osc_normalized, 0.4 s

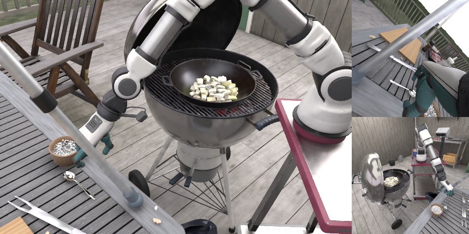R 936 56 835, 8 -11 -99, 71 70 -2, 38, tips 15 10 113, 15 83 114, 7 44 74, -10 40 66. Camera 738 741 1508, -2 -80 -60, -100 -1 5

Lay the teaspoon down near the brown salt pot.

[-0.042, -0.046, 0.094, 0.002, -0.005, -0.001, 0.22, 0.000, 0.000, 0.000, 0.000, 0.000, 0.000, 0.000, 0.000, 0.000, 0.000, 0.000, 0.000]
